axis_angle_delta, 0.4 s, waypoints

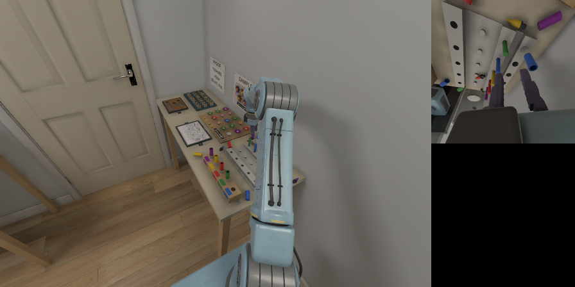R 569 -341 106, -10 -6 -99, 54 -84 0, 27. Camera 15 147 663, 67 -34 -66, -45 -89 0

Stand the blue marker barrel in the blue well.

position: 0.6 -4.5 -0.9; rotation: -0.09 0.08 0.99 12.3
